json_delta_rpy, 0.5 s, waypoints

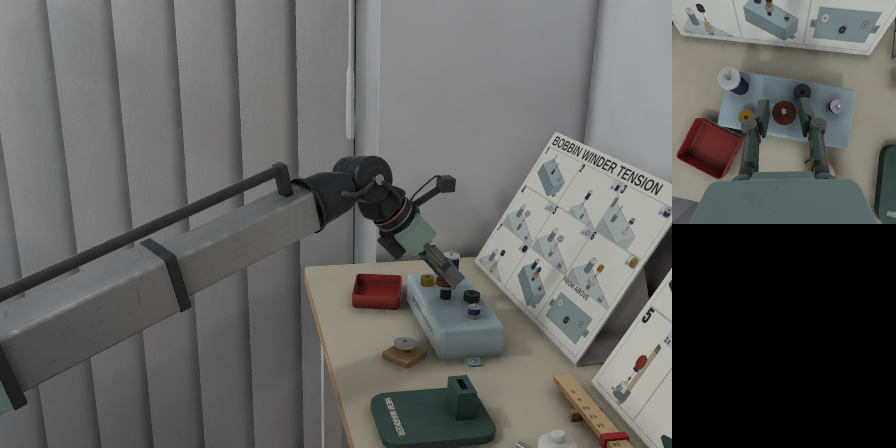R 846 572 102, 61 24 -75, 37 -93 0, 37. Base. Camera 694 -557 576, -2 94 -33, 100 2 0

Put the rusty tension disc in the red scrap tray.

{"arm": {"position": {"x": 0.0, "y": 0.0, "z": 16.0}, "grip": 0.00}}
